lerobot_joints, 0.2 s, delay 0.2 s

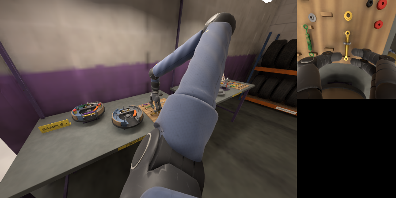R joints 30 133 -69 112 -49 22 -49, 210 -883 53, 0 0 -100, -70 72 0, 22, tips 0 -23 158, 15 22 160, -15 22 160. Torso joints 599. Base. Head -76 27. Camera 73 -98 577, 22 -86 -46, -97 -24 0
{"j1.pos": 29.9, "j2.pos": 132.7, "j3.pos": -68.9, "j4.pos": 111.9, "j5.pos": -49.0, "j6.pos": 22.5, "j7.pos": -48.6, "grip.pos": 15, "thumb_x.pos": 0.0, "thumb_y.pos": -23.0, "thumb_z.pos": 158.2, "index_x.pos": 15.2, "index_y.pos": 22.0, "index_z.pos": 159.8, "middle_x.pos": -15.2, "middle_y.pos": 21.9, "middle_z.pos": 160.1, "t1.pos": 599.2, "forward.pos": 0.0, "left.pos": 0.0, "turn_left.pos": 0.0, "pan.pos": -75.9, "tilt.pos": 26.8}

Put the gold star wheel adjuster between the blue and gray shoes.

{"j1.pos": 30.0, "j2.pos": 132.0, "j3.pos": -69.5, "j4.pos": 111.9, "j5.pos": -48.6, "j6.pos": 21.7, "j7.pos": -48.4, "grip.pos": 16, "thumb_x.pos": 0.0, "thumb_y.pos": -23.6, "thumb_z.pos": 158.1, "index_x.pos": 15.2, "index_y.pos": 22.9, "index_z.pos": 159.8, "middle_x.pos": -15.2, "middle_y.pos": 22.8, "middle_z.pos": 160.0, "t1.pos": 599.1, "forward.pos": 0.1, "left.pos": 0.0, "turn_left.pos": 0.0, "pan.pos": -75.9, "tilt.pos": 26.8}
